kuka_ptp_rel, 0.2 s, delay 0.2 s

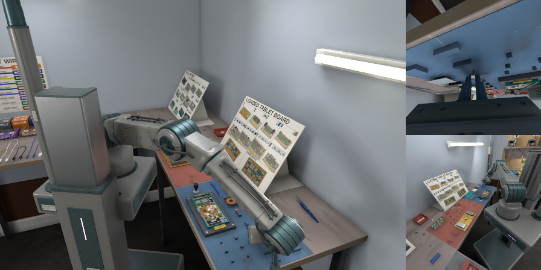R joints 125 72 3 49 29 94 -141, -163 -547 18, 71 14 -69, -19 98 0, 9. Torso joints 490. Base. Camera -816 -456 636, 90 12 -41, 12 -99 0

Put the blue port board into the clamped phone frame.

PTP_REL {A1 -0.19, A2 -1.16, A3 -0.21, A4 1.08, A5 -0.36, A6 -0.45, A7 -0.17}
GRIP(5.8)
